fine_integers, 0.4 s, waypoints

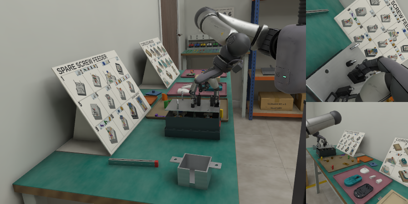R 397 26 113, 0 -2 -100, 94 -34 1, 46, tips 14 7 104, 21 67 105, 5 66 106, -8 36 47. Base. Camera 614 802 369, -6 -95 -30, -99 8 -6
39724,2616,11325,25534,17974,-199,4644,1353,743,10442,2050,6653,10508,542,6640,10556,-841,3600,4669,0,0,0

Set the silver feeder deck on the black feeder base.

39749,2632,10208,25508,17994,-186,3143,1360,3111,10070,1959,5519,10330,501,5373,10230,-838,3564,4744,1,3,-2
